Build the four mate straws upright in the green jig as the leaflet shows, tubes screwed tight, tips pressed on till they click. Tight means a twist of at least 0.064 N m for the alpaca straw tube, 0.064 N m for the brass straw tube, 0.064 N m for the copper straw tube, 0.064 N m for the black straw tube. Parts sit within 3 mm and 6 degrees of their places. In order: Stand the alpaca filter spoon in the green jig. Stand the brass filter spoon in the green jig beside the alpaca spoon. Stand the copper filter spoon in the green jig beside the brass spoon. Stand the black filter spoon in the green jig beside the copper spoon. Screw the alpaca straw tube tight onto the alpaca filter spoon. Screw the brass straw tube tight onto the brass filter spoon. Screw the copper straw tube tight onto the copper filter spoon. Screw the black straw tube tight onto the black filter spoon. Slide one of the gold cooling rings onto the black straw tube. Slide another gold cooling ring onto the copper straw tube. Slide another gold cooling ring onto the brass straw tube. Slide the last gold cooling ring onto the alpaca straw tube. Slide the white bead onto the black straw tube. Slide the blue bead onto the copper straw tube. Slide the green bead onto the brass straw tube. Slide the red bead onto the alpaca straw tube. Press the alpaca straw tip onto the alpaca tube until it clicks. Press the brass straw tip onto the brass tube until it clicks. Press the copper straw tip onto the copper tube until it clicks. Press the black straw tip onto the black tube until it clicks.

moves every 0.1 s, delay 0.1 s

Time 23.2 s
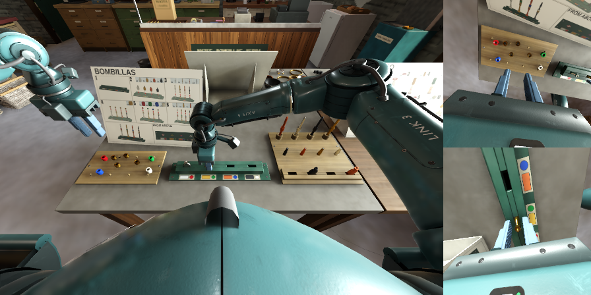C549 R490614326500600499500499400024e559534314 L406578330500600500600500500030e371529265 E500550

hold
R500489500
R503478500
R514474499
R527479498
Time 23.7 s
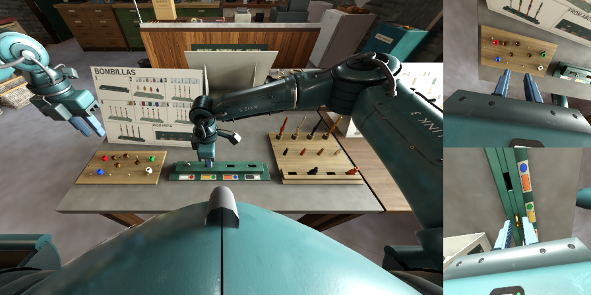C549 R491609326500600499500499400024e561532314 L406578330500600500600500500030e371529265 E500550

R541484498e541483493
R551488498
R556493498
R556496497
